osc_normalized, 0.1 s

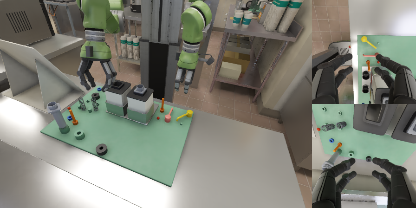R 559 -72 1034, 31 4 -95, -11 99 0, 40, tips 18 -28 147, 18 28 147, -18 28 147, -18 -28 146. L 391 222 993, 0 0 -100, 99 -13 0, 55, tips 18 36 147, 18 -35 146, -18 -36 146, -18 35 146. Base. Camera 965 235 1353, -75 -17 -64, -25 97 4

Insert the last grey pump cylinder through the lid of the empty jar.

[0.080, -0.127, -0.003, 0.000, -0.016, -0.070, 0.36, 0.000, 0.000, 0.000, 0.000, 0.000, 0.000, 0.000, 0.000, 0.000, 0.000, 0.000, 0.000, 0.000, 0.000, 0.000, 0.000, 0.000, 0.000, 0.12, 0.000, 0.000, 0.000, 0.000, 0.000, 0.000, 0.000, 0.000, 0.000, 0.000, 0.000, 0.000, 0.000, 0.000, 0.000]
